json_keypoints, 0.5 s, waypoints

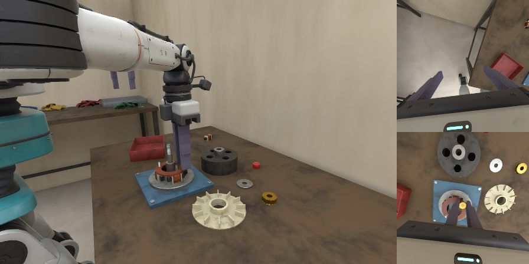R 314 -456 63, 0 0 -100, -39 -92 0, 20. L 500 80 240, 0 0 -100, 0 -100 0, 128. Base. Camera -34 -801 292, 74 61 -29, 63 -78 -5
{"right": {"points": [314.1, -455.3, 182.5, 322.0, -437.1, 62.5, 306.4, -474.1, 62.6]}, "left": {"points": [499.6, 80.0, 359.8, 499.7, 5.8, 239.9, 499.6, 153.8, 239.7]}, "base": [0.0, 0.0, 0.000]}

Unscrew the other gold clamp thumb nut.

{"right": {"points": [312.7, -457.5, 182.6, 336.9, -444.8, 62.6, 288.3, -470.9, 62.7]}, "left": {"points": [499.7, 79.8, 359.5, 499.7, 5.6, 239.6, 499.7, 153.6, 239.4]}}
